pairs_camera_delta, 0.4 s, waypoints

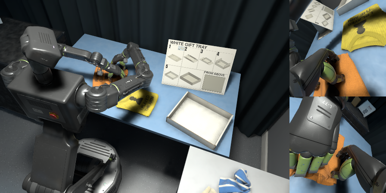R -185 -196 1525, -1 63 77, -97 -20 14, 52, tips 15 13 124, 21 80 125, 4 80 125, -13 81 121, -27 83 109. L -191 -107 1453, -1 62 78, -99 9 -9, 52, tips 15 -14 124, 21 -80 125, 4 -81 125, -13 -81 122, -28 -83 109. Base. Camera 1892, 1 -63 -78

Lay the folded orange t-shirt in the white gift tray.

R: position x=+0 y=+5 z=+5 rotation rx=+0.1 ry=+0.6 rz=+0.5 grip=+1 thumb thumb_x=+0 thumb_y=+0 thumb_z=+0 index index_x=+0 index_y=+0 index_z=+0 middle middle_x=+0 middle_y=+0 middle_z=+0 ring ring_x=+0 ring_y=+0 ring_z=+0 little little_x=+0 little_y=+0 little_z=+0 | L: position x=-1 y=+3 z=+4 rotation rx=+0.0 ry=-0.1 rz=-0.3 grip=+1 thumb thumb_x=+0 thumb_y=+0 thumb_z=+0 index index_x=+0 index_y=+0 index_z=+0 middle middle_x=+0 middle_y=+0 middle_z=+0 ring ring_x=+0 ring_y=+0 ring_z=+0 little little_x=+0 little_y=+0 little_z=+0 | base forward=+0 left=+0 turn_left=+0.0
